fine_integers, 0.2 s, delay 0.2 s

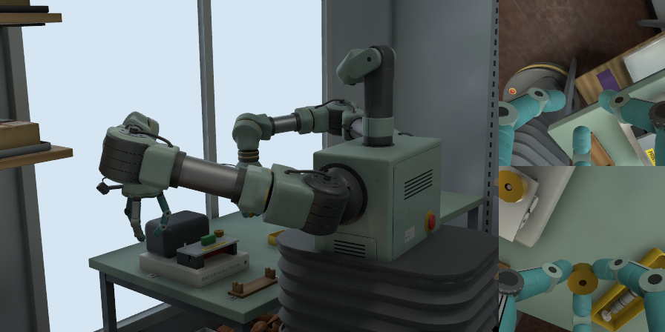R 519 -214 141, 0 0 -100, -9 -100 0, 22, tips 0 -18 146, 17 10 146, -17 10 145. L 510 215 197, 0 0 -100, 99 -11 0, 36, tips 0 26 147, 22 -13 146, -22 -13 147. Base. Camera -575 1279 658, 58 -79 -20, -81 -59 -3
51894,-21394,14136,31380,-1360,-49,2234,0,-1843,14606,1722,979,14578,-1662,977,14524,50952,21464,19655,-23352,-21009,50,3568,0,2603,14662,2196,-1296,14623,-2244,-1312,14690,0,0,0

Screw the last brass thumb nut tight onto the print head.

54898,-8447,15280,28063,14239,-55,755,0,-951,14209,589,360,14029,-634,311,14001,51026,21567,19583,-23356,-21012,73,3548,0,2592,14659,2211,-1292,14618,-2273,-1334,14701,-5,-12,-1
